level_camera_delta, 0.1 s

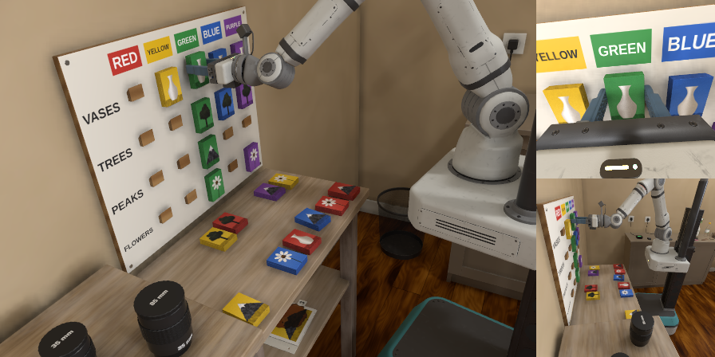R -196 241 1071, -86 0 52, 52 0 86, 55. Camera 1436, -4 47 88, 100 9 0

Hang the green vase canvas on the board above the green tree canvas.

R494507504500500500499
